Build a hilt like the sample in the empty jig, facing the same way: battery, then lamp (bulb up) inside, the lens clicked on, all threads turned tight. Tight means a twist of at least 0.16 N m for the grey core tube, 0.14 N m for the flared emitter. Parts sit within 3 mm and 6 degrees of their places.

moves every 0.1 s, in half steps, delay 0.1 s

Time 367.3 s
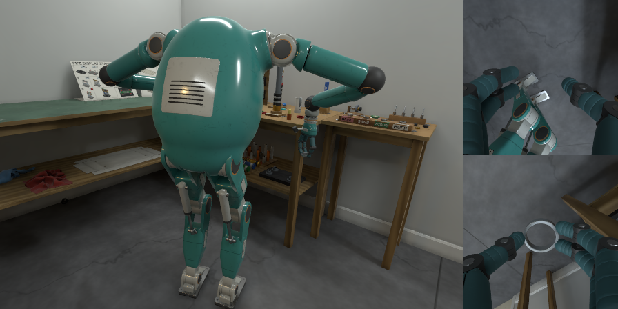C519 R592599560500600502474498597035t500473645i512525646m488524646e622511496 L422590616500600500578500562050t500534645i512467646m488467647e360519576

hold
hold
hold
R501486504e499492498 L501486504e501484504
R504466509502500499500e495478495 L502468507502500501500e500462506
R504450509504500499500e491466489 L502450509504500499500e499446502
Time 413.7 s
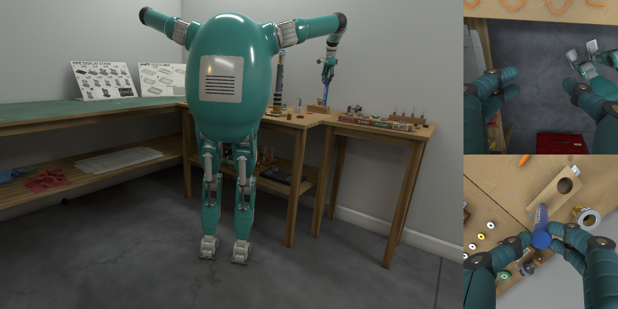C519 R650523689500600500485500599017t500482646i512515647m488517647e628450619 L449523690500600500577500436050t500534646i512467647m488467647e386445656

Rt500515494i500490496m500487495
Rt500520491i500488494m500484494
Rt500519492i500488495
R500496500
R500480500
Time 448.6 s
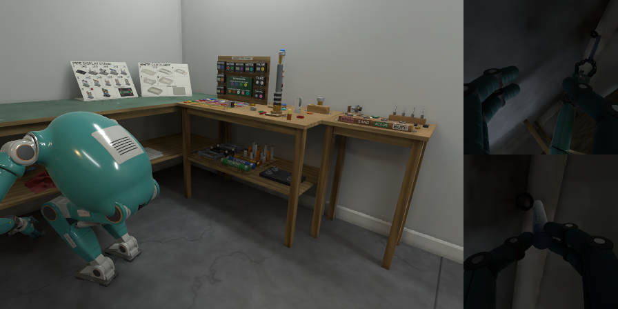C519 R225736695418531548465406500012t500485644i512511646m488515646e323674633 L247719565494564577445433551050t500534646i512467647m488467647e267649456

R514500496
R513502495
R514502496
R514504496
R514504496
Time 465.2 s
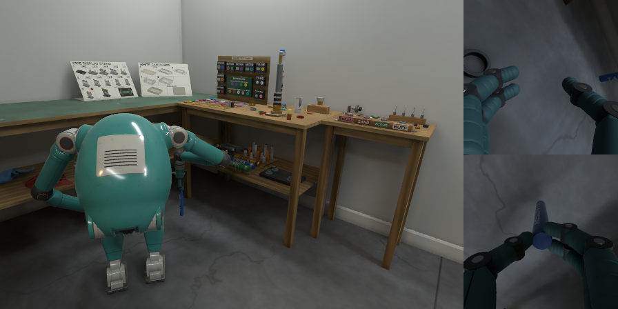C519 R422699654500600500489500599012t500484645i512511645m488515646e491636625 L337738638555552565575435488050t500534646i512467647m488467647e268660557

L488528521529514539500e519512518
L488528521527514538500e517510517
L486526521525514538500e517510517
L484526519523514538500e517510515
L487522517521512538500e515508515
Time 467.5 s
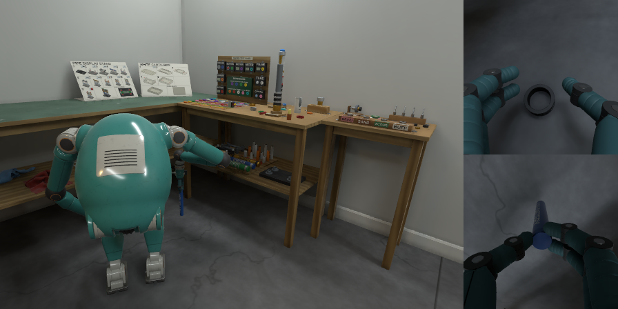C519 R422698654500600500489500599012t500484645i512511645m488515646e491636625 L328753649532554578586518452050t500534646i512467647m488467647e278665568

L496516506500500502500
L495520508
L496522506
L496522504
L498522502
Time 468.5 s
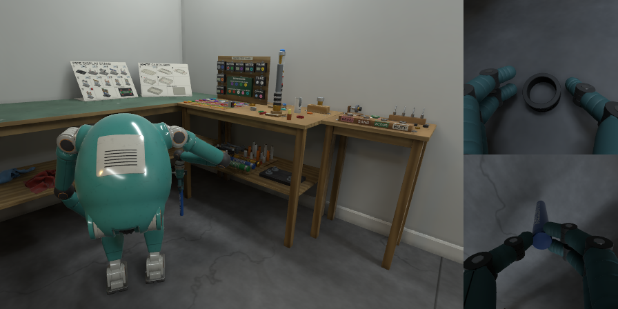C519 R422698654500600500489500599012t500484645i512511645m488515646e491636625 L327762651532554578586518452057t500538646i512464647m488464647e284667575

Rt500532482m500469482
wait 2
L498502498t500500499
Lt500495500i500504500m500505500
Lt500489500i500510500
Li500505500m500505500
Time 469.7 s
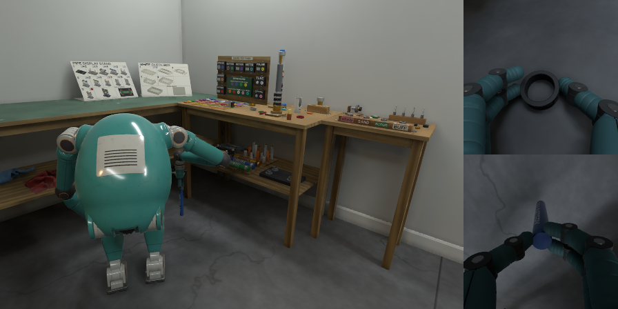C519 R422698654500600500489500599012t500484645i512511645m488515646e491636625 L326763650532555578586518452039t500528646i512473647m488470647e285667576

L500498498t500490497
L500490498t500492498m500510498
L498482500t500495499i500501500m500509498
L500472502t500496500i500499501m500508499
L500468500t500497500i500497501m500507499
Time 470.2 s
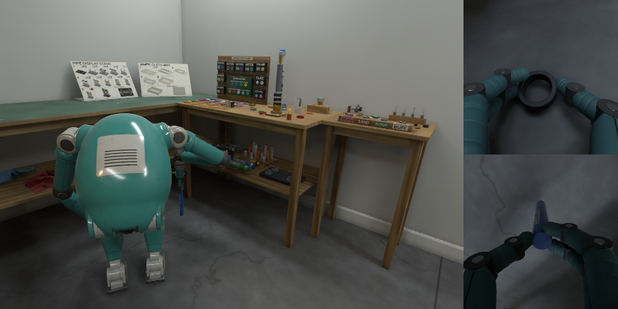C519 R422698654500600500489500599012t500484645i512511645m488515646e491636625 L326760650531555578586518452034t500525645i512479645m488468647e283667574

L500470500t500498500i500497501m500506499
L500474500t500498499i500497500m500505499
L500486500t500499499
L500494500i500498500m500504499
Lt500497500m500506499
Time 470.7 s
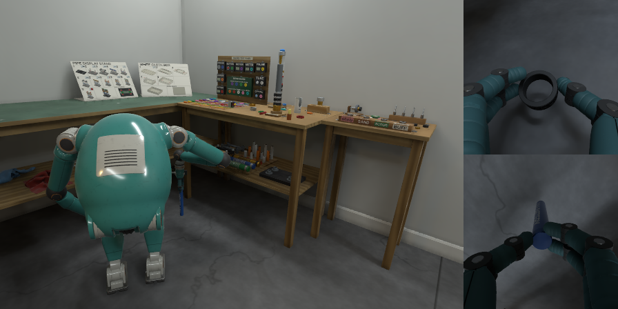C519 R422698654500600500489500599012t500484645i512511645m488515646e491636625 L326754650532555578586518452037t500527645i512476646m488469647e278665569

Lt500493499i500502500m500508499
Lt500490497i500505499m500511498 B499499500
Lt500490497 B497497496
Lt500494498i500502500m500508498 B493492489
Lt500497499i500499500m500507498 B488486481
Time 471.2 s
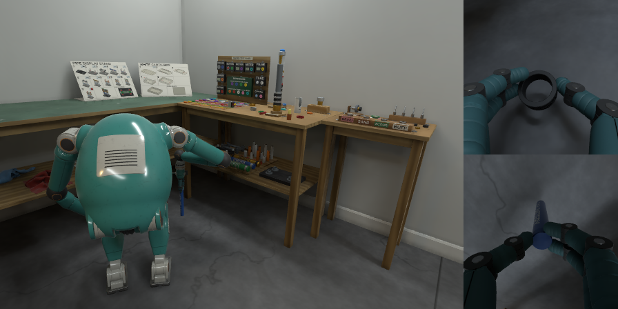C519 R424698653500600500490500599012t500484645i512511645m488515646e492636624 L328754650532555577586518452034t500525645i512479645m488469647e279665568

Lt500498500i500497501m500506499 B483480474
Lt500498500i500497501 B479476468
Lt500498500i500497501 B475472462
Lm500505499 B472469457
Lt500498499i500498500m500504499 B469466454
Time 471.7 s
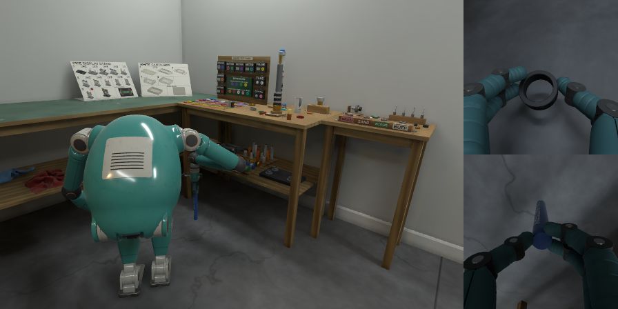C519 R452699640500600500501500600012t500484645i512511645m488515646e513636606 L356754648541554573579518442037t500527646i512476646m488469647e295665573

B468465453
B468465452
Lt500495499i500501500m500506499 B469466453
Lt500492498i500504499m500509498 B471468456
Lt500489497i500507498m500511498 B473470459
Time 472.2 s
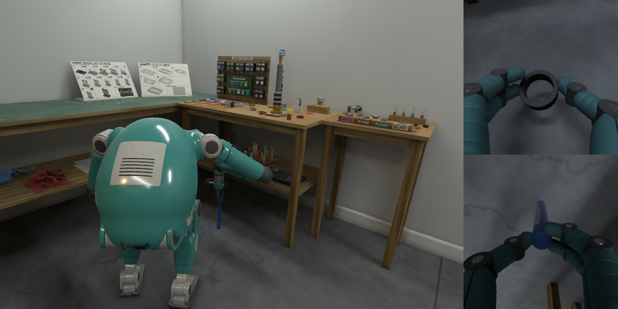C519 R490699615500600500518500598012t500484645i512511645m488515646e545636571 L398754640553555565568518429037t500527645i512475646m488469647e325665576

Li500505499 B476474464
Lt500493498i500502500m500509498 B480478469
Lt500496499i500498501m500508499 B485483476
Lt500497500i500497501m500507499 B490488484
Lt500498500i500496501m500506499 B495494492
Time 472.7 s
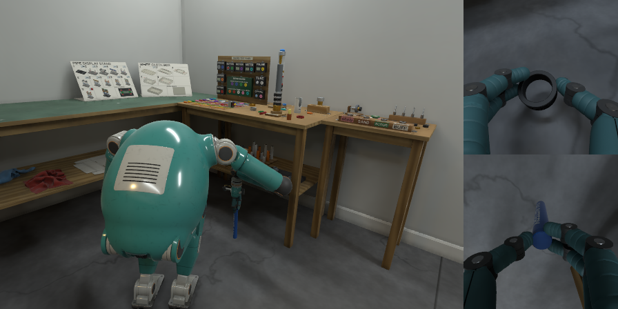C519 R513699594500600500530500595012t500484645i512511645m488515646e564636542 L424754630560555558559518422034t500525645i512479645m488469647e346665575

Lt500498500m500505499
Lt500498499i500497500
Lt500499499m500504499
Li500498500
Lt500497499i500500501m500506499
Lt500493499i500503500m500508499
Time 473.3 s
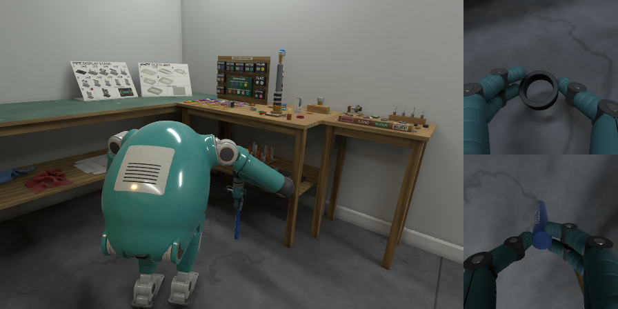C519 R514698593500600500531500595012t500484645i512511645m488515646e565636539 L425754629561555558559518421038t500527645i512475646m488469647e348665574

Lt500489498i500506499m500511498
Lt500489497i500506498
Lt500492498i500503499m500510498
Lt500495499i500499500m500508499
L500492494t500497500i500497501m500507499
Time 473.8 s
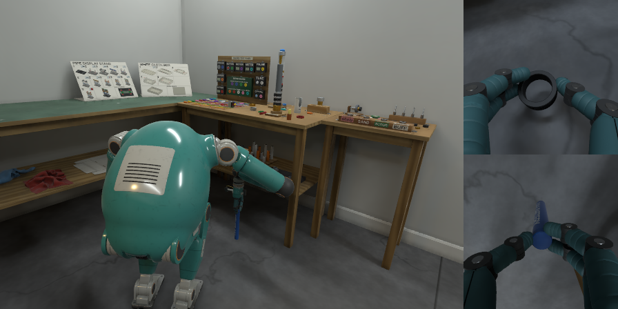C519 R514698593500600500531500595012t500484645i512511645m488515646e565636539 L426754629561555558559518421033t500525645i512480645m488469647e348665574

L497482486t500498500i500496501
L496474478m500506499
L497470473t500498499i500497500m500505499
L498470475
L495474480e475488494
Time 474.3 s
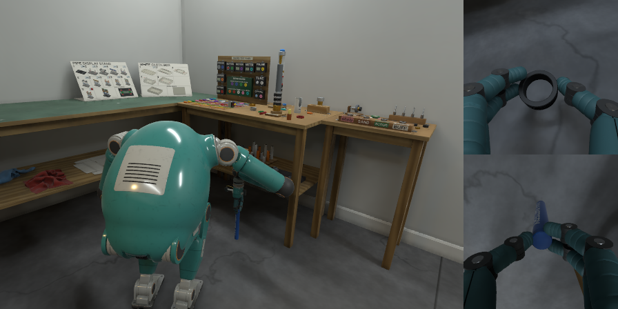C519 R514698593500600500531500595012t500484645i512511645m488515646e565636539 L425749624561555558559518421037t500527646i512476646m488469647e343664569

L497482486m500504499e482490504
L500492494t500496499i500501500m500507499e491494505
Lt500493499i500503500m500508499
Lt500492498m500509498
L500500500t500493498m500508498
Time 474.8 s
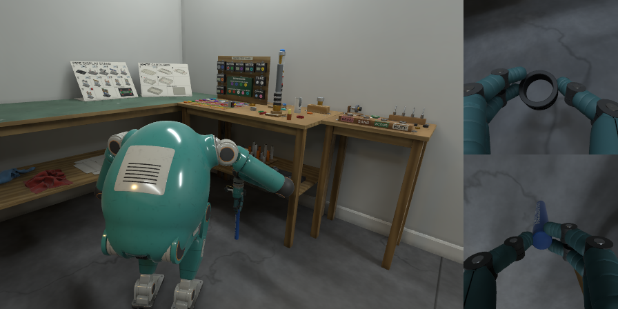C519 R514699593500600500531500595012t500484645i512511645m488515646e565636539 L424745622561555558559518421036t500526646i512476646m488469647e339662569

Lt500496499m500507499
L503492501501502497500t500498499i500498500m500506499
L518464509501510491500t500498500m500505499
L531438517501516485500t500498500
L536424517502520482500t500498500i500498501
L531426510501522485500
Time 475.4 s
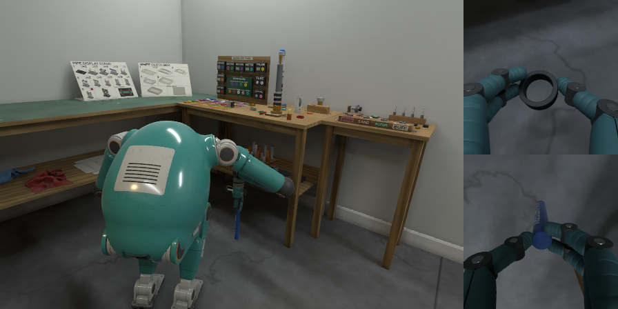C519 R514698593500600500531500595012t500484645i512511645m488515646e565636539 L428738623567550554555515418037t500527646i512476646m488469647e337660572

L529426505500524487500m500504499
L525430500500522487500
L522430496500522489500
L519434493500522494500
Rt500532481m500469483 L514436493499522498500
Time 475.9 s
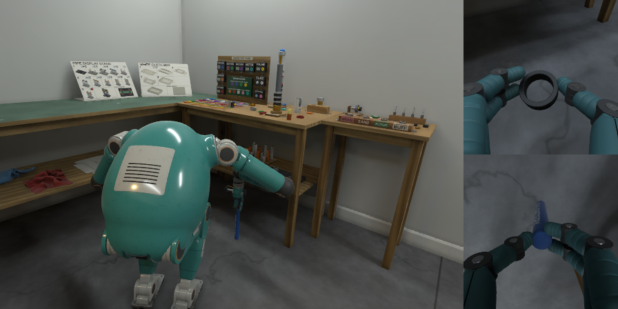C519 R514698593500600500531500595012t500484645i512511645m488515646e565636539 L436719624582541539538510408038t500527646i512474647m488469647e331653580

L511440490499520498500
L509442488500520500500m500503500e482480504
L506444487501518502500e482498474
L503446484501518504500e484500474
L498452488503516508500t500498499e486490490
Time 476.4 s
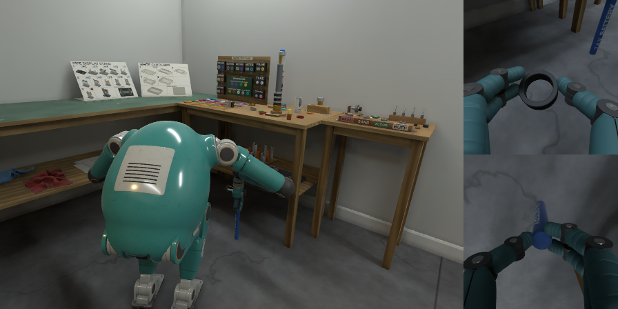C519 R514698593500600500531500595012t500484644i512511645m488515646e565636539 L439703621588541523521510403038t500527646i512474647m488469647e325647583

L495454491503514509500e485484499
L492456490503512509500e484482503
L490458491504510511500e484482503
L489458493504508511500t500496500i500501500m500506499
L486460496507506513500t500495499i500502499m500507499
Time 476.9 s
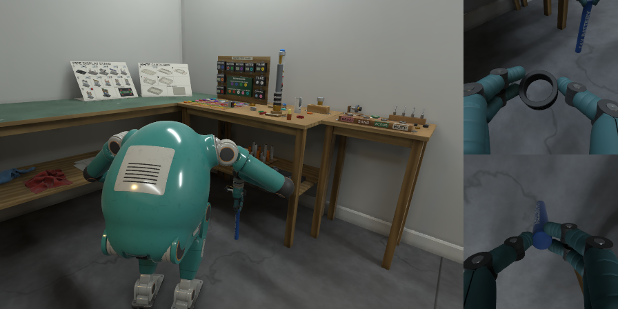C519 R514699593500600500531500595012t500484644i512511645m488515646e565636539 L437691617587548513507514401038t500527646i512474647m488469647e321643581

L487466498506504511500
L491480499505502507500t500496499m500506499
Lt500497499i500499500m500505499
Lt500498499
L500500500m500504499
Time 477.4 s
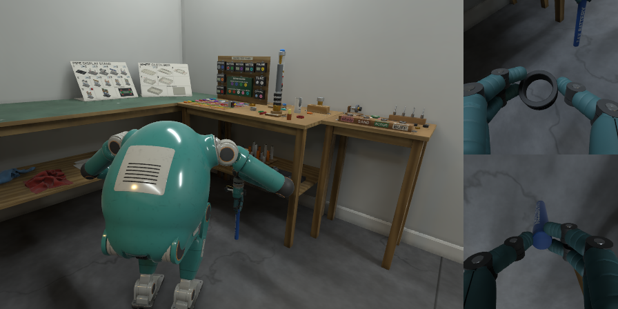C519 R514698593500600500531500595012t500484644i512511645m488515646e565636539 L435684617583554512503518402037t500527646i512476646m488469647e319640582

Lt500497499m500506499
Lt500493498i500503499m500508498
hold
Lm500509498
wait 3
R500496500 L500496500
R500490500e499494498 L500490500e500492500
R500482500e497488497 L500484500e501486497
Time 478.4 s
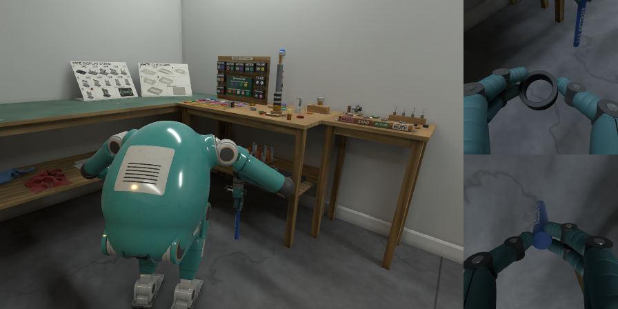C519 R514698593500600500531500595012t500484644i512511645m488515646e566636539 L435684617583554512503518402035t500526645i512478645m488469647e319640582

R500476500e497484497 L500476500e501480497
R500470500e497478497 L499470498e501476496
R500462500e497470497 L500462500e501468496
R500454500e497464497 L502456499e501460497
R501450502e497460497 L502450499e501456497
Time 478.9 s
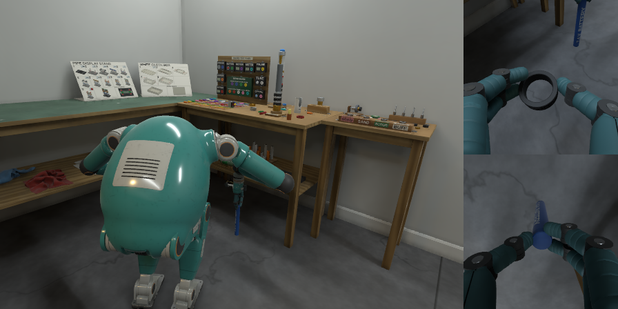C519 R514690593500600500531500595012t500484644i512511645m488515646e565631538 L435676617583554512503518402035t500526645i512478645m488469647e319634581

R501446502e497458497 L500446500e501454496
R500448500502500499500e496458495 L500448500e501452496
R500452500e496458495 L500452500e501452497
R500456500e494458496 L500456500e502454495
R498458501e494458496 L500458500e504454494
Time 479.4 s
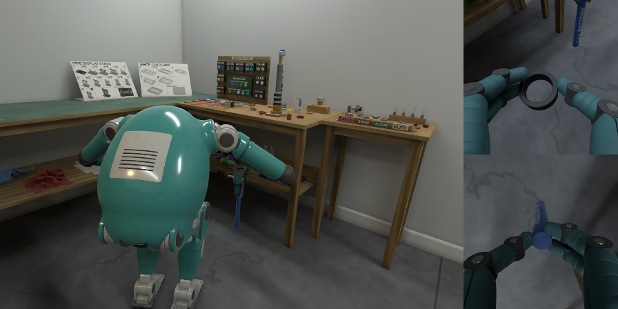C519 R515676593501600501531499595012t500484644i512511645m488515646e564620537 L435662617583554512503518402035t500526645i512478645m488469647e319622580

R498458501e494458494 L500458500e504452494
R501454502e494456494 L501456502502500499500e502450495
R500454500e494456494 L500456500e502452495
R500458500e494456494 L500458500e504452494
R500458500e494456494 L500458500e505452496
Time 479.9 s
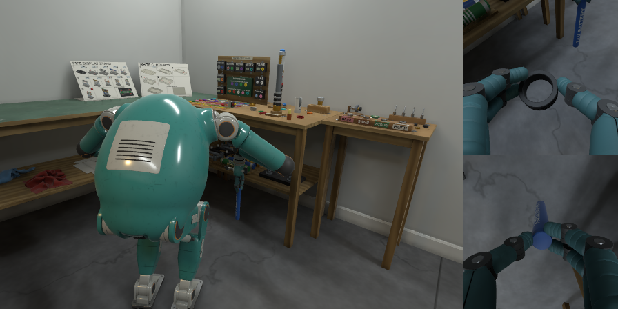C519 R514664593500600501531499595012t500484644i512511645m488515646e562608535 L435650617583554513503519402035t500526645i512478645m488469647e320609578

R500454500e494454496 L500456500e503452497
R500456500e496456495 L500458500e503454497
R500458500e494458496 L500460500e505456496
R500462500e494460496 L502460499e505456496
R500458500e494458496 L500458500e503454497
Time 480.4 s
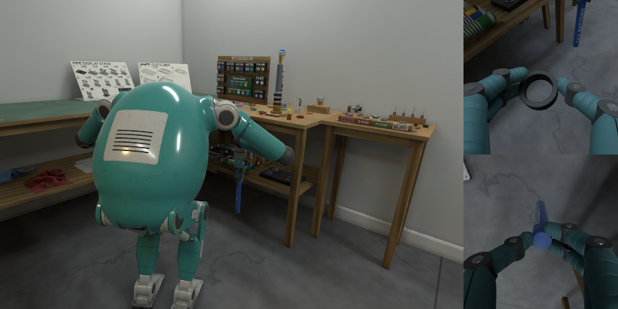C519 R514653593500600501531499595012t500484644i512511645m488515646e561596534 L435639617583554513503519402035t500526645i512478645m488469647e321596577

R500458500e494458496 L500458500e503456497
R500458500e494460496 L500460500e503458497
R500460500e497460497 L500462500e503458497
R500460500e497460497 L498462501e503460497
R500456500e497460497 L500458500e501458497
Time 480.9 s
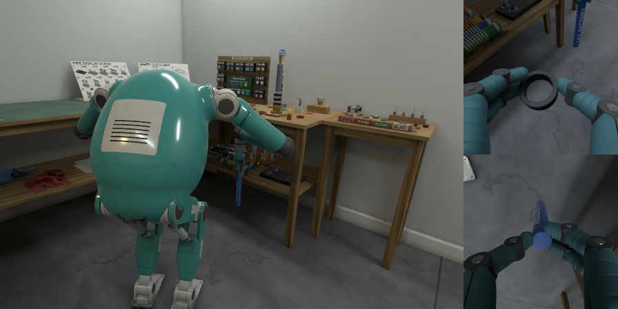C519 R515642593501600501531499595012t500484644i512511645m488515646e559586533 L435628617583554513503519402035t500526645i512478645m488469647e322584576

R500456500e497462497 L500456500e503458497
R500460500e497460499 L500458500e503460497
R500460500e497462499 L500460500e501460497
R500458500e497462499 L500460500e502460499
R500460500e497462499 L500462500e503462497
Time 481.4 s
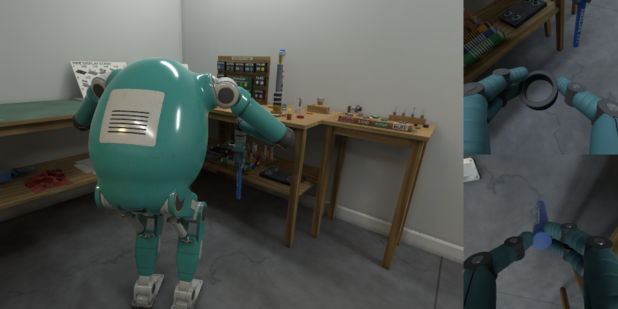C519 R515631593500600501531499595012t500484644i512511645m488515646e558575533 L435617617583554513503519402035t500526645i512478645m488469647e322573575

R500460500e497462499 L500460500e503462497
R501456502e497462499 L500458500e501460497
R500456500m500470484e497462499 L500458500e502460499
R500456500e497460499 L500458500e502458499
R500458500e497460499 L500458500e504458499
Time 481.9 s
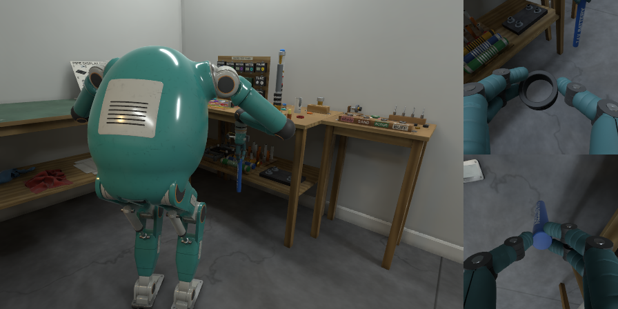C519 R515620593500600501531499595012t500484644i512511645m488515646e558565532 L435606617583554513503519402035t500526645i512478645m488469647e322563575

R500458500e497460499 L500458500e503458497
R500460500e497460497 L500460500e503460497
R500458500e495458498 L500458500e503458497
R500456500e495458498 L500458500500502500500e503456497
R500456500e495458498 L500458500e505456496
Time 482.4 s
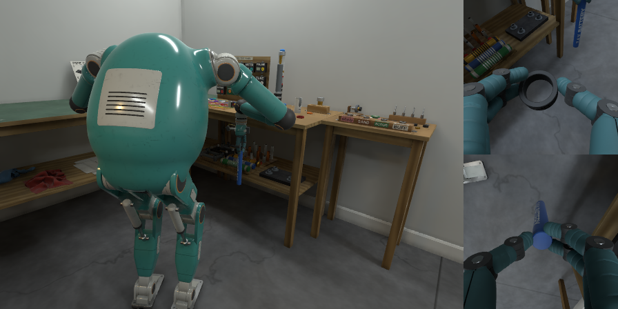C519 R515609593501600501531499595012t500484644i512511645m488515646e557554532 L435595617583554513503519402035t500526645i512478645m488469647e323551574

R500460500e494458496 L500460500e504456494
R500464500e492458494 L499464498e506458492
R499470498e491460493 L499470498e509460488
R499476498e492466494 L499478498e507468491
R499484498e492480496 L499486498498500501500e506480494
